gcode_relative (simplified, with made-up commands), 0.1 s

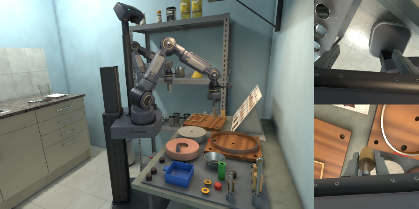R 508 -166 166, 9 -1 -100, -9 -100 0, 29. L 252 335 213, 0 0 -100, 7 -100 0, 110. Base. Camera 180 -1244 503, -2 97 -25, 100 1 -5

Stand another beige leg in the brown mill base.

T1 G91 G1 X-2.6 Y22.1 Z-2.4 A-0.4 B0.1 C1.2 S0.0
